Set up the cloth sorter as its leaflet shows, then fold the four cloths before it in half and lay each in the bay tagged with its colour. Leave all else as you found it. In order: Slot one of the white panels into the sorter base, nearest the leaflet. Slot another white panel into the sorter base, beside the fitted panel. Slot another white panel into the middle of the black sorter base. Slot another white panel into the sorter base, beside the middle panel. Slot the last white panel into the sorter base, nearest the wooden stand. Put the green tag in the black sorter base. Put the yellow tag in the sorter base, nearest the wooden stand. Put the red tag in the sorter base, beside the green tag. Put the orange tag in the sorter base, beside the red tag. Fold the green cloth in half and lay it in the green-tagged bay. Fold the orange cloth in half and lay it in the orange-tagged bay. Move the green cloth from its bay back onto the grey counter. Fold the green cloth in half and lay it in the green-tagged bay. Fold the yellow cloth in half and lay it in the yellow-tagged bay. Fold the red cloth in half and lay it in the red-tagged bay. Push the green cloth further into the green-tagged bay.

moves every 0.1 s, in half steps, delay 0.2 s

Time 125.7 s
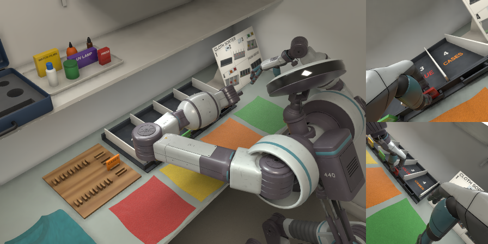C539 R616739630500600500407500536119t521486652i530630654m506630655e725754595 L537769590497600505573506432002t521453653i529431654m506431654e473719491

hold
Lt500500499i500498499m500498499
L500504500i500498500m500498500
Lt500502499i500495500m500496500
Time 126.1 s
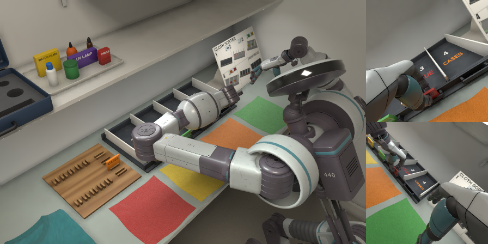C539 R616739630500600500407500536119t521486652i530630654m506630655e725754595 L537768590498600505573505432006t520456653i529430654m505430654e473719491

Lm500496501
Rt500501501i500499501m500498500 L500502500t500502500i500495501m500496501
Rt500505501i500495501m500495500 L500496500m500497501
Rt500508501i500492501m500492500 L500490500t500500501m500497501
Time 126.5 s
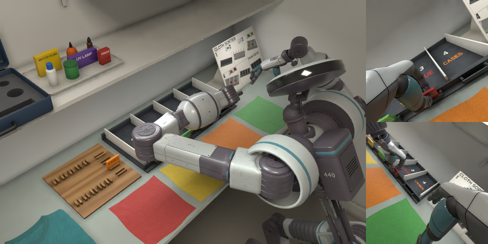C539 R616739630500600500407500536119t521486652i530630654m506630655e725754595 L537769590498600505573505432010t520457652i529427653m506427653e473719491

R502502498500496500500t500511501i500491500m500490500 L500484500m500499500
R504504494500492500500t500512501i500495499m500489500 L498476498t501500500i501501500
R508506490500488500500i500497498m500489500 L492462494t501501500e494474494
R510506486500484500500t500504499i500496499m500489500 L480452488e488462484
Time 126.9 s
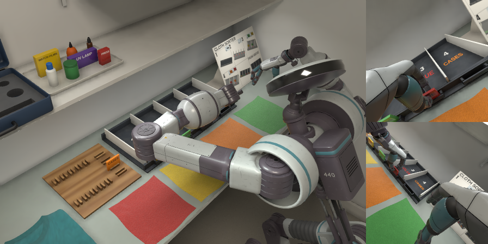C539 R616739630500600500406500535107t521493653i530619657m506622654e725754595 L537767590498600505573505432014t520458653i529424654m506424654e473718491

R512508484500480500500t500501498i500493499m500489500 L454464470
R514510482500476500500t500504499i500491500m500489500 L428486452498500500500
R514510480498476498500t500508500i500490500m500489500 L410496443e461496402
R514510480498476498500t500510500i500489500m500489500 L410498443e461494392
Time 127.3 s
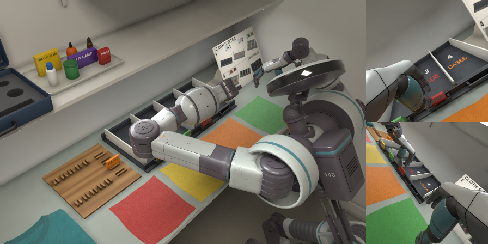C539 R618741627500600501403500524088t522502654i530613655m506608654e725758593 L533759587498600505573505432014t521459653i530425654m506425654e470713486

R514510480500474500500t500511500i500489500m500489500 L412500443498500500500e467494392
R516512480500474500500t500510500i500489500m500495500 L414500443e475496396
R516512482498474498500t500510500i500495500m500496500 L414500443498498498500e479496394
R514512482498476498500t500510500i500495500m500498500 L412500441e485496392
